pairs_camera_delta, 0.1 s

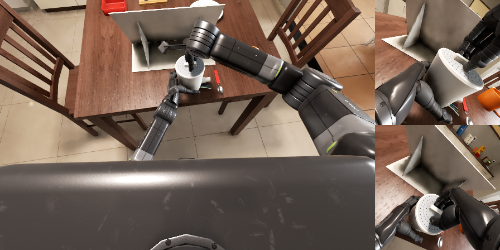R 8 -239 634, 0 37 93, -15 -92 36, 30, tips 15 24 125, 21 69 125, 4 69 125, -12 70 122, -27 72 109. L 7 -199 733, 76 -37 53, 58 76 -30, 96, tips 15 25 116, 21 -119 116, 4 -119 118, -13 -120 113, -28 -116 93. Base. Camera 655, 0 -37 -93

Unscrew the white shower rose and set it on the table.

R: position x=+0 y=+1 z=+1 rotation rx=+0.0 ry=+0.1 rz=+0.0 grip=+1 thumb thumb_x=+0 thumb_y=-1 thumb_z=+0 index index_x=+0 index_y=+0 index_z=+0 middle middle_x=+0 middle_y=-1 middle_z=+0 ring ring_x=+0 ring_y=+0 ring_z=+0 little little_x=+0 little_y=+0 little_z=+0 | L: position x=+0 y=+0 z=+0 thumb thumb_x=-16 thumb_y=-6 thumb_z=+1 index index_x=+1 index_y=+14 index_z=+6 middle middle_x=+0 middle_y=+16 middle_z=+6 ring ring_x=+0 ring_y=+0 ring_z=+0 little little_x=+0 little_y=+0 little_z=+0 | base forward=+0 left=+0 turn_left=+0.0
